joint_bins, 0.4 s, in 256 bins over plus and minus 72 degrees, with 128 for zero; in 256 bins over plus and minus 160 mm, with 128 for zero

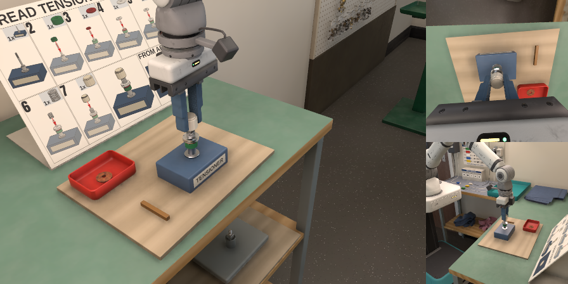R joints 0 45 78 0 57 166, 701 0 118, 0 0 -100, -23 97 0, 24. Torso joints 490. Camera 235 309 457, 65 -50 -57, -63 -78 -4

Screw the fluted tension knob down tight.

128 128 128 128 128 128 82 128
